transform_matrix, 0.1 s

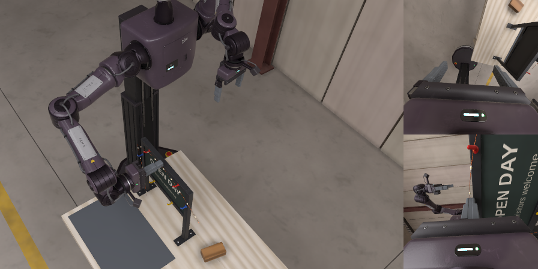R 428 -385 345, 17 99 0, 0 0 -100, 0. L 443 -56 499, 0 -1 -100, 0 -100 1, 110. Camera 1046 -976 1516, -39 52 -76, 73 67 8
right matrix: 0.986 0.004 0.168 0.428 -0.168 0.004 0.986 -0.385 0.004 -1.000 0.004 0.345; gripper: 0.000
left matrix: 1.000 0.001 0.002 0.443 0.001 -1.000 -0.014 -0.056 0.002 0.014 -1.000 0.499; gripper: 0.110

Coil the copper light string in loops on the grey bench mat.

right matrix: 0.986 0.004 0.168 0.427 -0.168 0.007 0.986 -0.384 0.003 -1.000 0.008 0.363
left matrix: 1.000 0.020 -0.001 0.449 0.020 -0.998 -0.064 -0.053 -0.002 0.063 -0.998 0.506; gripper: 0.070
